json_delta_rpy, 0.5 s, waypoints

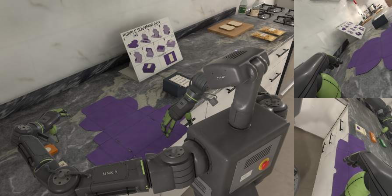R 284 3 1007, -1 -1 -100, 13 99 -1, 96, tips 15 -12 123, 21 106 124, 4 106 125, -13 107 122, -28 104 102. L 578 399 999, 32 -41 -85, -51 68 -52, 96, tips 15 12 123, 21 -106 124, 4 -106 126, -13 -107 122, -28 -104 102. Base. Camera -354 589 1759, 68 -46 -57, -55 -83 0

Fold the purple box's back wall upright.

{"right": {"thumb": {"thumb_x": -0.1, "thumb_y": 0.3, "thumb_z": 0.1}, "index": {"index_x": 0.1, "index_y": -0.1, "index_z": 0.0}, "middle": {"middle_x": 0.0, "middle_y": -0.5, "middle_z": 0.3}, "ring": {"ring_x": 0.0, "ring_y": -0.1, "ring_z": 0.0}}, "left": {"position": {"x": 0.1, "y": 0.1, "z": -0.2}, "grip": 0.43, "thumb": {"thumb_x": 51.0, "thumb_y": -106.8, "thumb_z": -43.3}, "index": {"index_x": 5.8, "index_y": -37.5, "index_z": -26.7}, "middle": {"middle_x": -0.1, "middle_y": -41.2, "middle_z": -17.5}, "ring": {"ring_x": -4.5, "ring_y": -31.6, "ring_z": -18.0}, "little": {"little_x": -9.2, "little_y": -14.2, "little_z": -11.7}}, "base": {"forward": 0.2, "left": 0.1, "turn_left": 0.0}}
